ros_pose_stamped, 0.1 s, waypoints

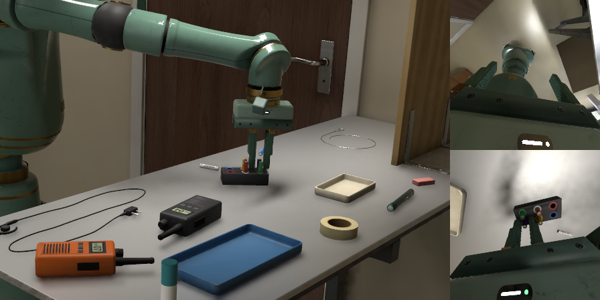R 587 -485 39, 0 1 -100, -100 0 0, 17. L 347 -37 293, 0 0 -100, 0 -100 0, 110. Camera 363 -1884 473, 11 95 -28, 99 -10 5
right_pose: {position: {x: 0.5870, y: -0.4853, z: 0.0392}, orientation: {x: -0.709, y: 0.705, z: 0.003, w: 0.001}}
right_gripper: {position: 0.0174}
left_pose: {position: {x: 0.3468, y: -0.0374, z: 0.2930}, orientation: {x: -1.000, y: 0.000, z: 0.000, w: 0.000}}
left_gripper: {position: 0.1100}

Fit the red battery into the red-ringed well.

right_pose: {position: {x: 0.5867, y: -0.4860, z: 0.0574}, orientation: {x: -0.709, y: 0.706, z: 0.003, w: 0.001}}
left_pose: {position: {x: 0.3467, y: -0.0374, z: 0.2928}, orientation: {x: -1.000, y: 0.000, z: 0.000, w: 0.000}}
